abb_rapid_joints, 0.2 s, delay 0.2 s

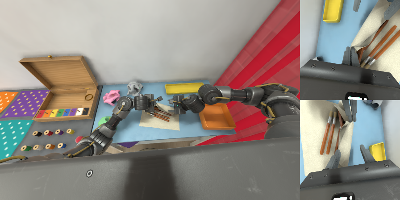R joints 60 49 -90 127 -43 -46 47, 449 -173 91, 45 35 -82, 88 -2 48, 60. L joints 23 0 -39 100 -54 -72 1, 490 -70 72, 45 -42 -79, -86 2 -51, 2. Torso joints 765. Base. Head -5 57. Camera 120 -6 687, 54 -5 -84, -9 -100 0
T_ROB_R: MoveAbsJ [59.6,48.6,-90.1,127.2,-43.1,-46.1,46.8], vmax, fine, tool0;
T_ROB_R: g_MoveTo 60.2;
T_ROB_L: MoveAbsJ [22.6,-0.2,-38.5,100.1,-53.8,-71.9,1.0], vmax, fine, tool0;
T_ROB_L: g_MoveTo 2.3;
Set_torso [764.9];
Set_base [0.0,0.0,0.0];
Set_head [-4.9,57.0];

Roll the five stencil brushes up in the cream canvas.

T_ROB_R: MoveAbsJ [71.1,45.9,-93.4,127.7,-61.9,-33.9,69.5], vmax, fine, tool0;
T_ROB_L: MoveAbsJ [24.5,-0.6,-38.0,97.9,-57.4,-70.7,4.1], vmax, fine, tool0;
T_ROB_L: g_MoveTo 3.1;
Set_head [-4.8,57.0];
